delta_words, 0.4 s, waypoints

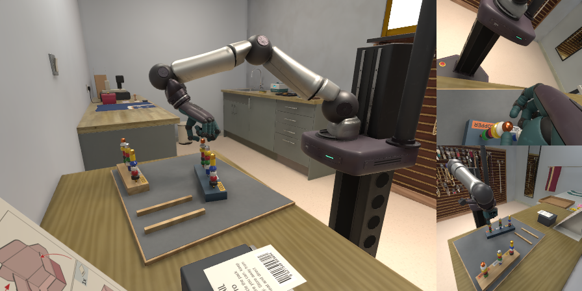R -53 213 721, 0 100 0, 99 0 -16, 12, tips 18 28 107, 17 67 108, 6 43 74, -10 40 66, -21 39 59. Base. Camera 334, -1 30 96, 100 2 0

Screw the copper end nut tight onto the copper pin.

R down 2 tipaway 0 close 9t500504500i501491500m500500500r500500500l500500500 B500500500
